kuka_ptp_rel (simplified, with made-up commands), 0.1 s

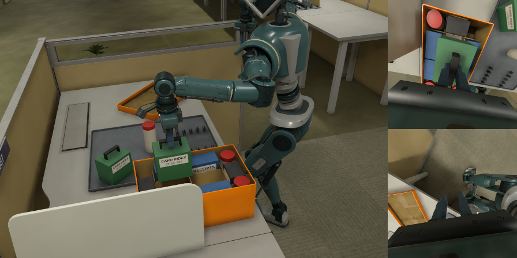R joints 129 76 -105 140 -67 98 -26, 274 -267 319, 1 0 -100, -100 0 -1, 26. L joints 79 116 -70 83 -86 101 9, 176 686 301, 0 -1 -100, 65 -76 1, 16. Torso joints 398. Base. Camera -362 1485 949, 41 -74 -53, -89 -46 -4

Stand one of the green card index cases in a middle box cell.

L: PTP_REL {A1 -0.06, A2 0.62, A3 -0.85, A4 1.50, A5 -0.59, A6 -1.27, A7 1.18}
L: GRIP(9.9)
